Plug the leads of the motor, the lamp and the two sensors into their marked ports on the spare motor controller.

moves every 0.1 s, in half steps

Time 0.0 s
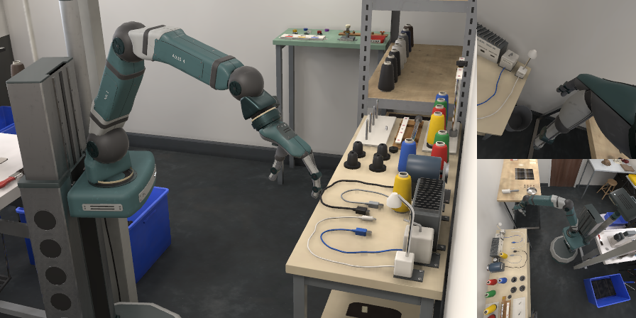C524 R525653547500600500577500436096t515488623i521606624m504606625e432590619

hold
Rm500498500
Ri498500500m500481499
Ri496500500m500456485
Ri495500500m501444462
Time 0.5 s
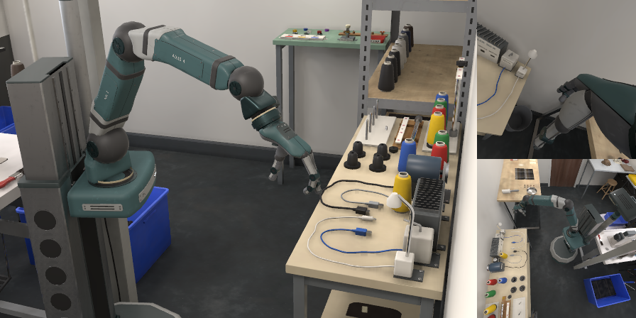C524 R525653547500600500577500436087t515488623i519605624m504575619e432590619

Rm502457456
Ri498500500m502480467
hold
Rm501498493
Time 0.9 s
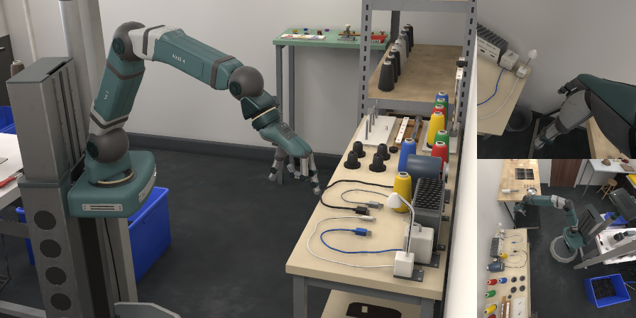C524 R525653547500600500577500436071t515488623i516605624m506543579e432590619

Rt500501500i499499500m500500495
R507500510500498500500t500511501i499489501
R519500526501496499500t500512501
R536500548503494497500t500515501i500485501
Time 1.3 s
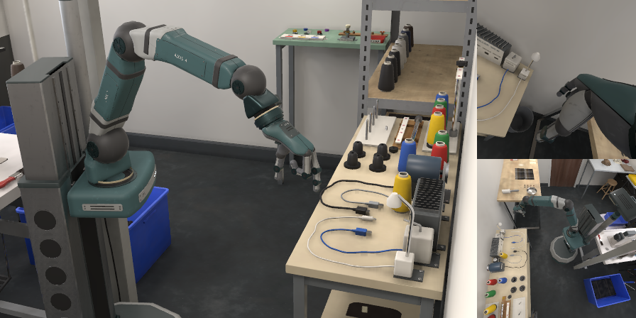C524 R527653551501600501578500437056t515498624i515595625m506544574e433590619

R550500569503490497500t500504500i500498500
R556500584503488497500t500512501i501487501m500500499
R557500594504488496500t500505500i500496500m500500501
R555500601504488496500t501515500i501486500m500500499
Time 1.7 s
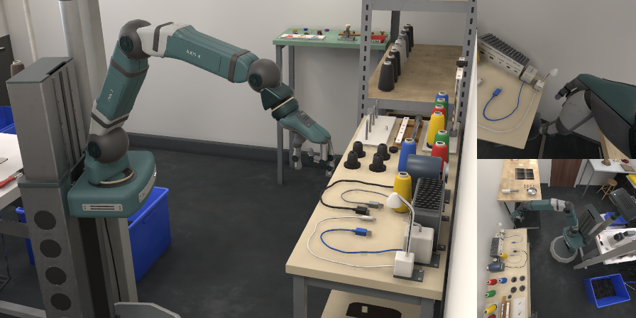C524 R537653565502600503582500443042t515507625i515585626m506544574e435589623

R552500604504486496500t500500499i500501499m500500501
R549500607504486496500
R547500607506488495500t499495500
R541500609506488495500
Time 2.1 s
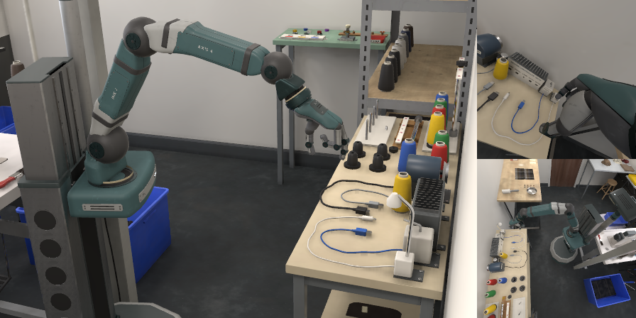C524 R547653586505600506587499451041t515508624i515585625m506544575e437589629

R537500610504486496500
R532500612504486496500
R528502613507488496500
R522502616507488496500
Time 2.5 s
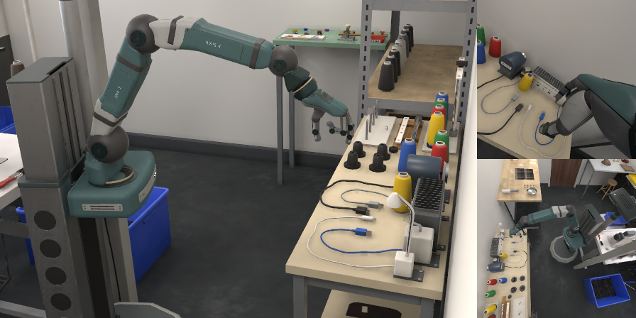C524 R555653612507599511592498460042t515508625i515586625m506544575e438588634

R519500615506486497500
R515500617506486497500
R509502616507488496500
R504502616507488496500
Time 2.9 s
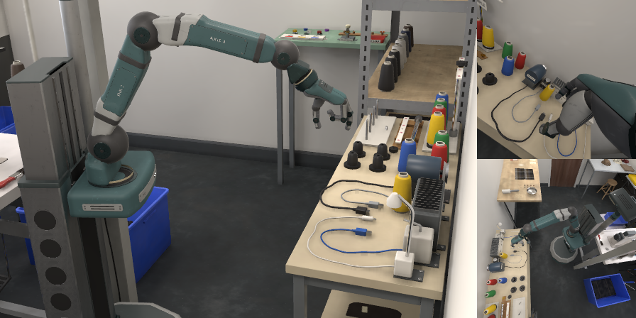C524 R557654632508599515595497468042t515508625i515586625m506544575e438588640

R501502616507486496500
R497500617507486496500
R491500617507486496500
R487500616507486496500
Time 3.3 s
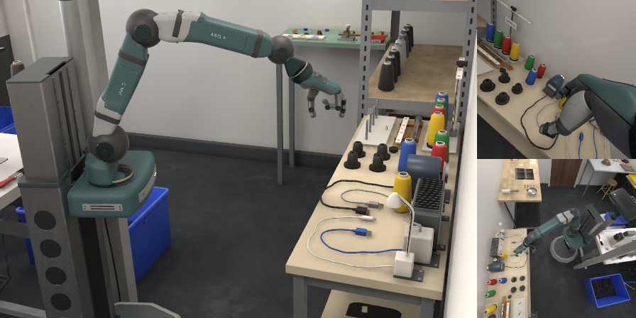C524 R557654656509598520597496477042t515508625i515586625m506544575e436587645

R483502614509488498500
R477502614507488499500
R471502613507486499500
R468502613509486498500
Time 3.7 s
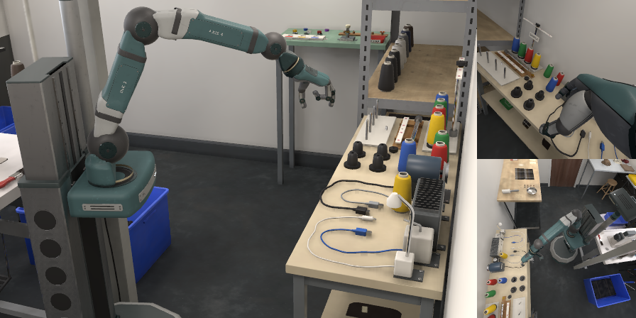C524 R551654682508596526599495488042t515508625i515586625m506544575e434586650

R464502612509488498500
R459502609509486498500
R455500607507486499500
R450500606508486500500
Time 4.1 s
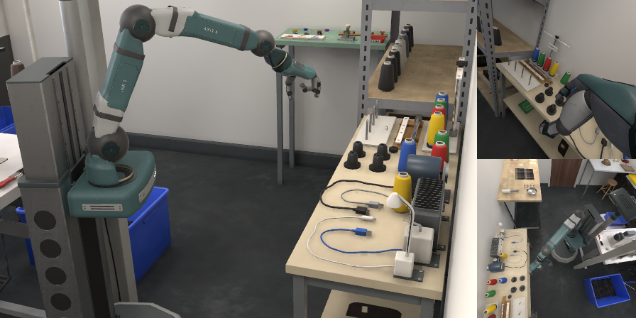C524 R544655701507595532600494496042t515508625i515586625m506544575e431586654

R446502604510488499500
R442502600510488499500
R438502598508486500500
R434502596508486500500
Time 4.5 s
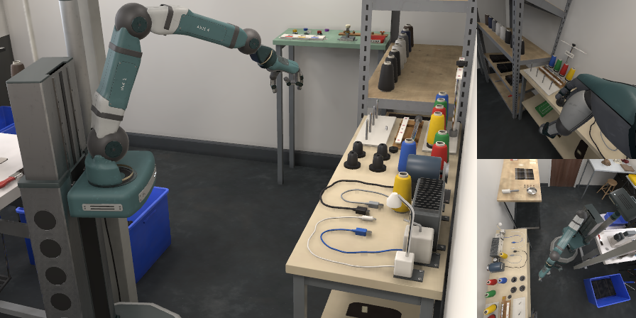C524 R533655721504592538600494505042t515508625i515586625m506544575e427585657

R431502593508486500500
R426500588510486502500
R421502586510486502500
R417502584511486500500
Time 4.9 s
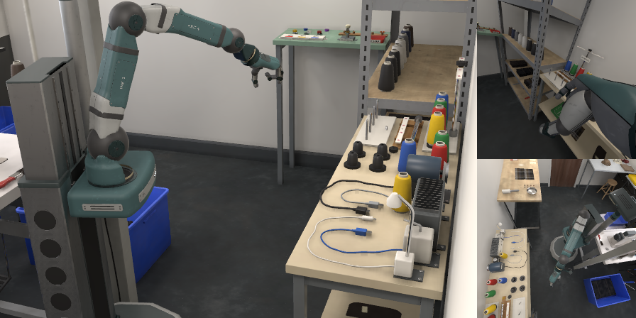C524 R516655742499589545599493516042t515508625i515586625m506544575e423584659

R416502580511486500500
R412500576511486503500
R408502571510486505500
R404502567510486505500
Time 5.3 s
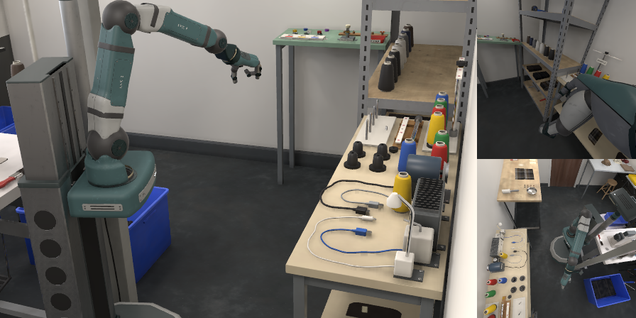C524 R498656757493586551597494525042t515508625i515586625m506544575e418583660

R403502563511486503500
R400502560511486503500
R397502554510486505500
R395502548510486505500
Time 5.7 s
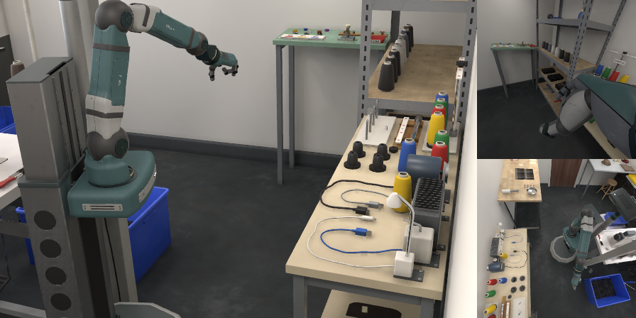C524 R478656769485582556594494534042t515508625i515586625m506544575e414582660

R393502544511486506500
R389502539511486506500
R388502535511484506500
R387502528511484506500
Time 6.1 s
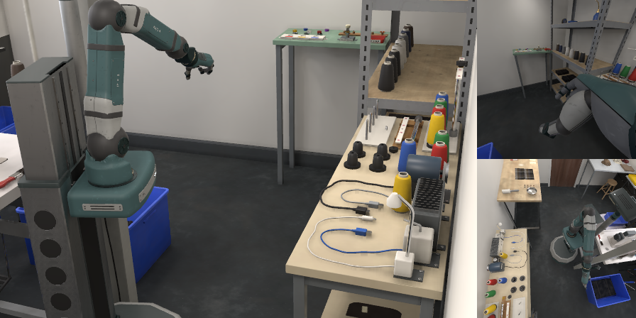C524 R455656776476576560590494543042t515508625i515586625m506544575e410582658

R387502522511484509500
R386502515511486509500
R384502509511484509500
R384504504512484510500
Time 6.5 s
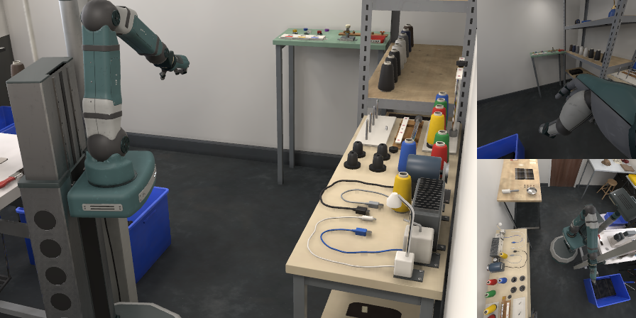C524 R432657779465570563585495552042t515508625i515586625m506544575e406581655

R384504498511484512500
R387504490511486512500
R392502483511486512500
R405502479509488513500
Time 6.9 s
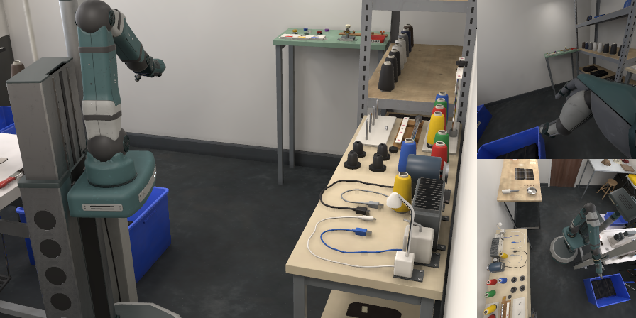C524 R410657776454561564580498560042t515508625i515586625m506544575e403580651

R419502480508490512500
R437502479507492510500
R453502481505494509500
R471502486504496504500
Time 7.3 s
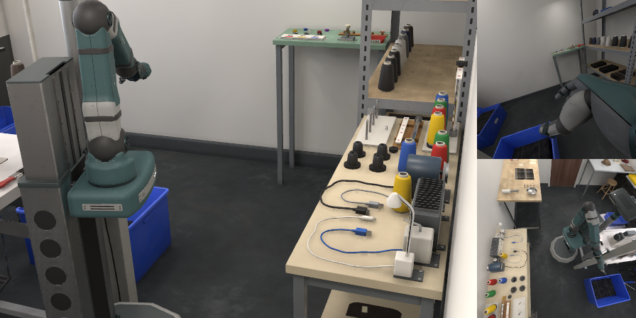C524 R398657772447555564577500564042t515508625i515586625m506544575e403580647

hold
hold
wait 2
B500500499
B500500496
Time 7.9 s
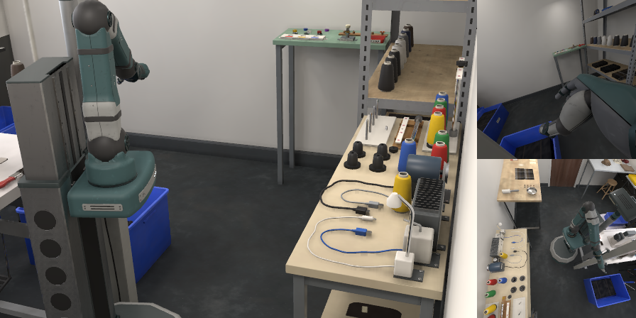C524 R397657772446555564576500564042t515508625i515586625m506544575e403580647

B500500492
B500500487
B500500482
B500500478
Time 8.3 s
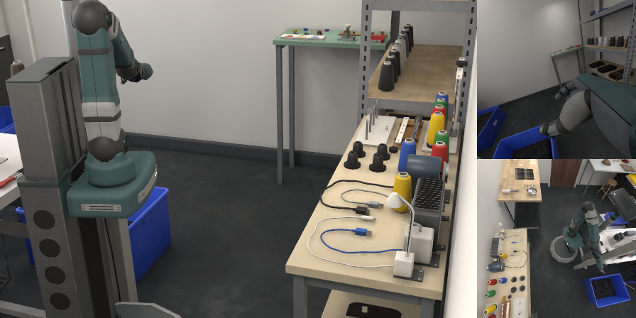C524 R402657772448555566579500562042t515508625i515586625m506544575e403580646

B500500474
B500500470
B500500466
B500500462
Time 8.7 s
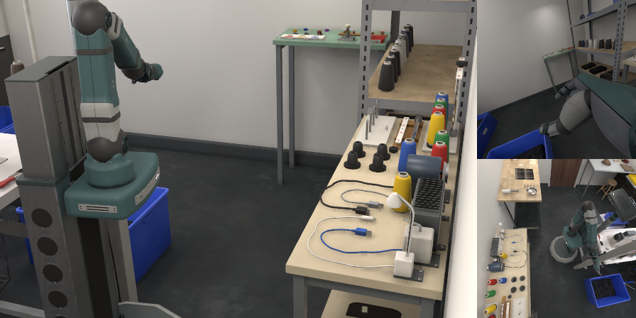C524 R412657770454555570583500555042t515508625i515586625m506544575e403580645

B500500459
B500500455
B500500451
R501500499 B500500447
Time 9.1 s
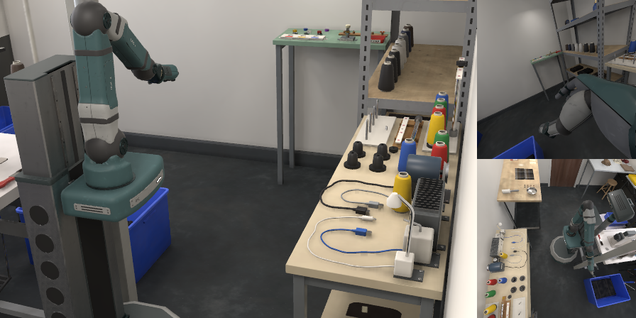C524 R428657766463555575590500544042t515508625i515586625m506544575e402580643

B500500444
B500500440
B500500437
B500500434
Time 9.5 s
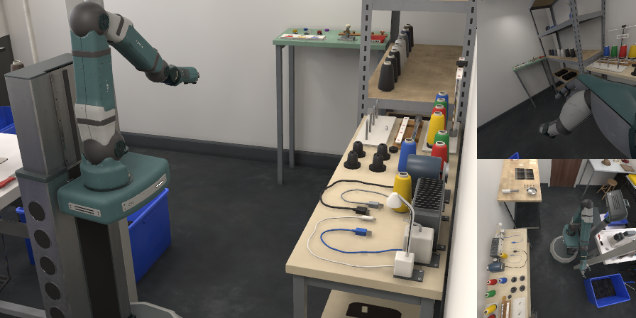C524 R448657757477555580596500528042t515508625i515586625m506544575e402580640

B500500432
B500500429
B500500426
R501498499 B500500423
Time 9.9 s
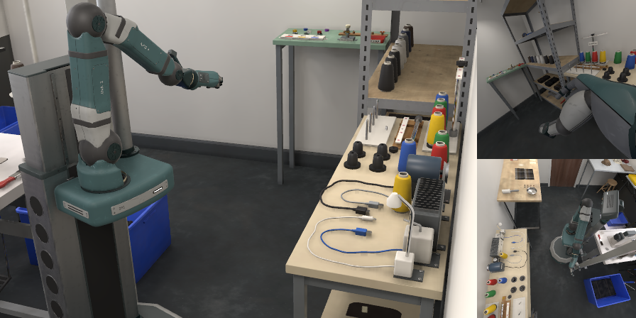C524 R470657742494555583600500508042t515508625i515586625m506544575e401580638

B500500421
R501500499 B500500419
R500500500501500501500 B500500417
B500500415
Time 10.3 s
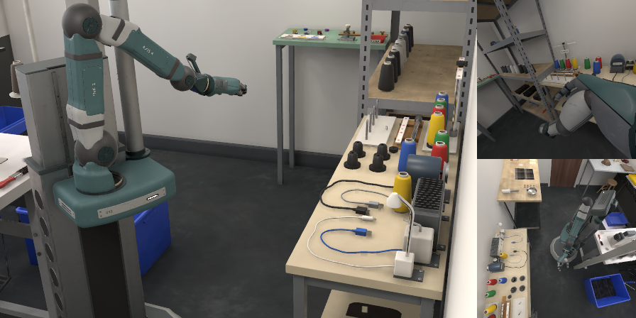C524 R488657723511555583599500487042t515508625i515586625m506544575e398580635

B500500414
R501500499500500500500 B500500412
B500500411
B500500410
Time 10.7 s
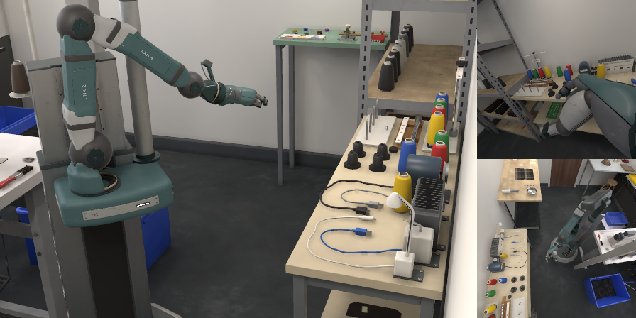C524 R504657696531555578593500462042t515508625i515586625m506544575e395580632

B500500409
B500500408
B500500408
B500500408
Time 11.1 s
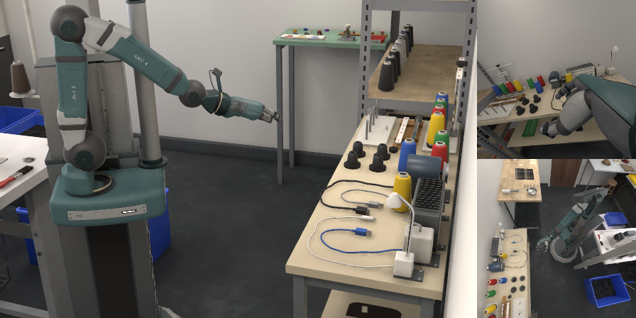C524 R514657659553555565578500437042t515508625i515586625m506544575e392580631

B500500408
B500500408
B500500408
B500500409
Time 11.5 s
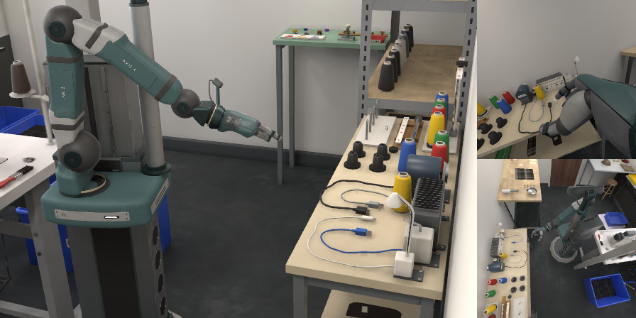C524 R514657630566555551561500421042t515508625i515586625m506544575e388580630

B500500410
B500500412
B500500413
B500500414
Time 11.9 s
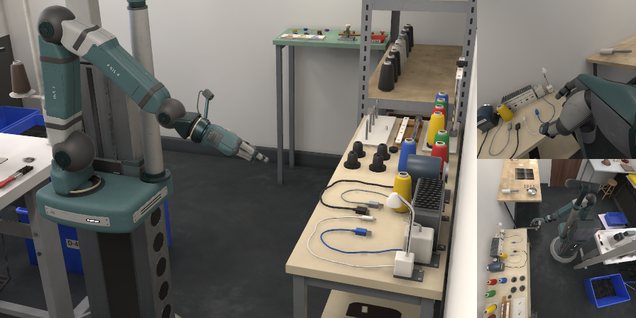C524 R506657598577555532538500408042t515508625i515586625m506544575e384580631

B500500415
B500500417
B500500419
B500500422
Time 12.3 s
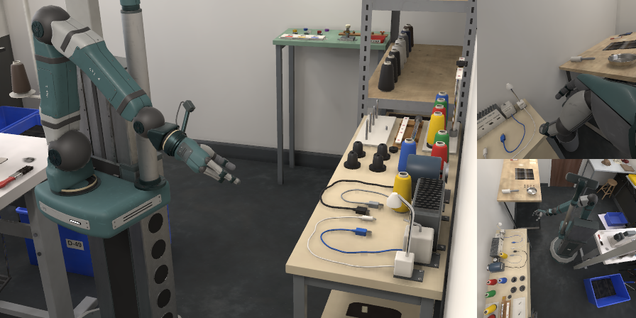C524 R488657567583555510512500401042t515508625i515586625m506544575e381580632

B500500424
B500500427
B500500429
B500500433
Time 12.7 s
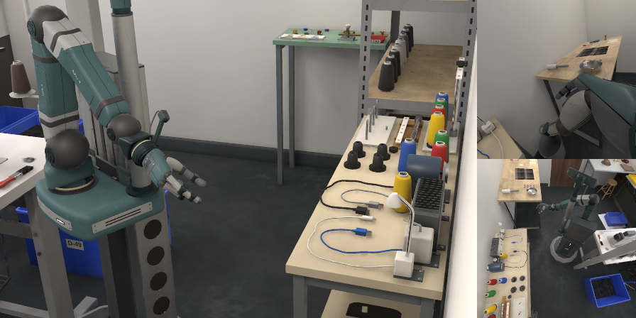C524 R472657550584555494493500400042t515508625i515586625m506544575e378580634

B500500436
B500500439
R501500501 B500500441
B500500445
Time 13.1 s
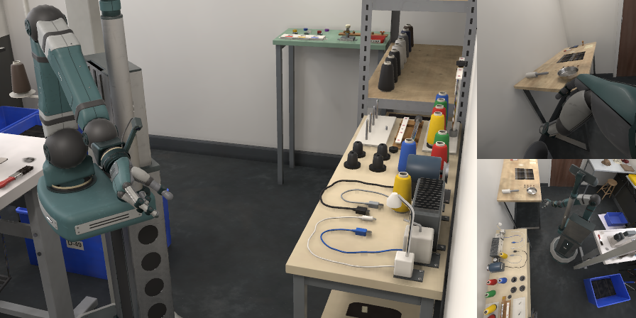C524 R451657535581555477473500404042t515508625i515586625m506544575e376580636

B500500449
B500500453
B500500456
B500500460
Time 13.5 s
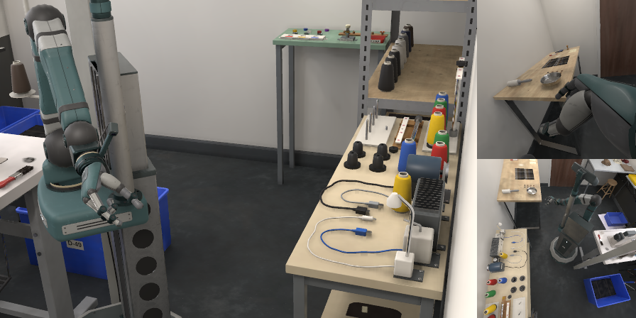C524 R435657527577555466460500409042t515508625i515586625m506544575e375580637

B500500464
B500500468
B500500472
B500500476
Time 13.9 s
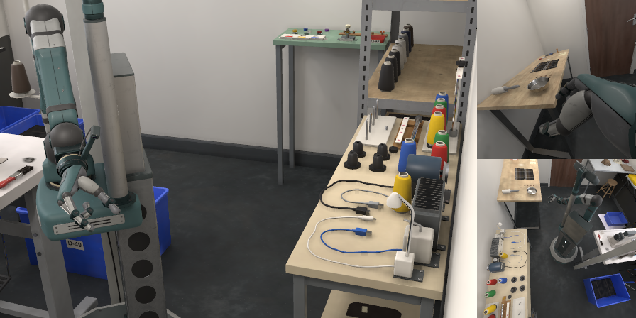C524 R423657523573554459451500413042t515508625i515586625m506544575e374580639

B500500480
B500500484
R501500501 B500500489
B500500494
